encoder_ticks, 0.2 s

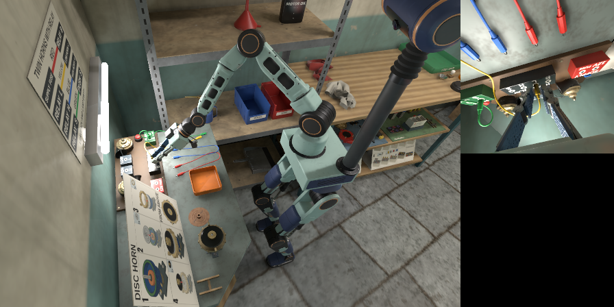R joints 47 51 31 110 -15 -16 -23, 657 -157 74, 73 6 -68, -7 100 1, 21. Torso joints 390. Base. Camera 532 658 1017, -17 -63 -76, -98 22 4
2586,2632,2402,3298,1883,1863,1781,21,390,0,0,2048

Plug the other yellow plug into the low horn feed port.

2598,2624,2409,3310,1878,1863,1783,26,390,0,0,2048
